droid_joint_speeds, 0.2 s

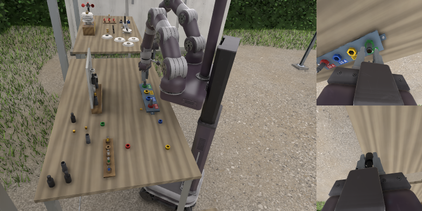R joints 28 34 20 94 0 32 -149, 420 -382 129, -1 1 -100, 86 51 -1, 24. L joints -47 47 12 93 0 27 47, 355 -123 82, 0 0 -100, 0 -100 0, 27. Torso joints 807. Base. Camera -189 1074 815, 27 -76 -59, -92 -39 8

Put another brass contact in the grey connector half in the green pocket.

[0.00, -0.01, 0.00, 0.00, 0.00, 0.00, 0.00, 0.85, 0.11, -0.37, 0.08, 0.37, -0.01, -0.12, -0.10, 0.66, 0.000, 0.000, 0.000, 0.00]
